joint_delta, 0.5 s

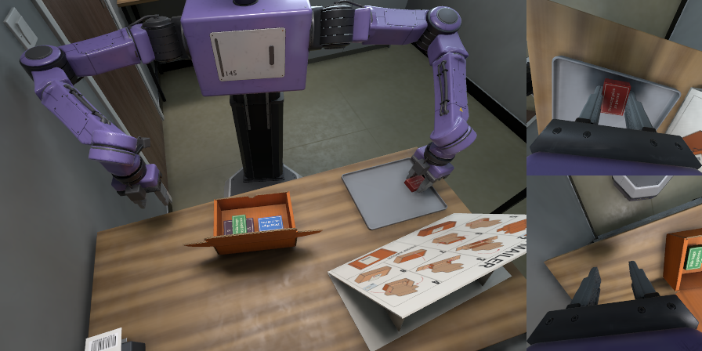R joints 102 63 76 110 -55 -102 73, 477 -273 976, 0 0 -100, -9 100 0, 50. L joints 120 95 42 106 -72 -88 -33, 394 493 859, 0 0 -100, 95 32 0, 39. Torso joints 772. Base. Camera 839 37 1579, -57 -2 -82, 3 100 -5

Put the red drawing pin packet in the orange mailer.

R500501500501500500500500 L521526547525539407537497 B500500500
